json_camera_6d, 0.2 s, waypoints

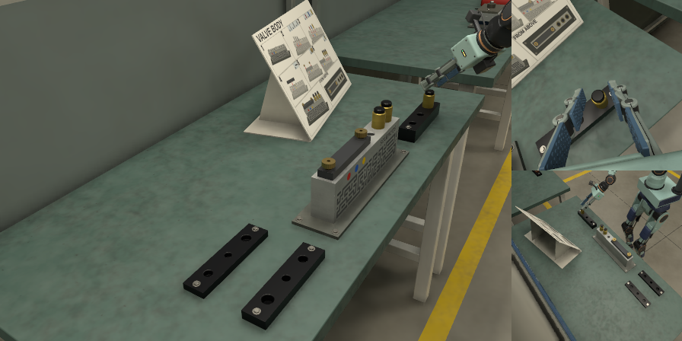R 470 -234 1256, -31 31 90, 87 -28 40, 42. Base. Camera 1410, -5 -86 -51
{"arm": {"position": [0.470, -0.234, 1.256], "rotation": [-0.378, -0.908, 0.183, 0.872, -0.282, 0.401], "gripper": 0.042}, "base": [0.000, 0.000, 0.000]}

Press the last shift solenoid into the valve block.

{"arm": {"position": [0.469, -0.234, 1.256], "rotation": [-0.379, -0.907, 0.183, 0.871, -0.283, 0.401], "gripper": 0.042}, "base": [0.000, 0.000, 0.000]}
